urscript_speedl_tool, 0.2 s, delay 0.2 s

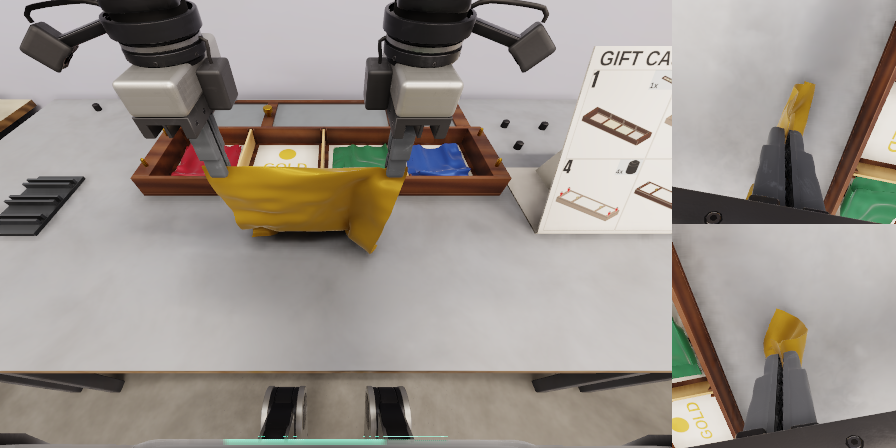R 73 209 257, 0 100 0, 0 0 -100, 2. L -144 210 257, 0 100 0, 0 0 100, 2. Base. Head 0 52. Camera 409, 0 79 62, 100 0 0

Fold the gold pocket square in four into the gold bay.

speedl(in_tool([-0.002, 0.075, 0.071, 0.00, 0.00, 0.00]), a=5) # right
rq_move(246) # right
speedl(in_tool([0.000, -0.075, 0.072, -0.02, 0.00, 0.00]), a=5) # left
rq_move(251) # left
set_base([0.000, 0.000, 0.00])
set_head([0.00, 0.00])
